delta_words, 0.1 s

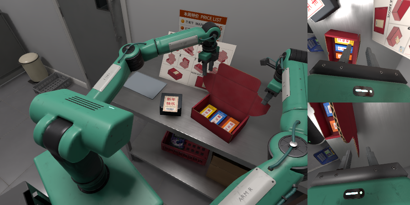R 464 607 570, -5 100 7, 73 -1 69, 40. L 250 611 791, 8 99 -6, 72 -2 69, 42. Base. Camera 828, -4 73 69, 100 5 0

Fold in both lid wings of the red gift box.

R down 22 near 1 tipaway 0 L right 1 down 21 near 1 tipnear 1 B500500500
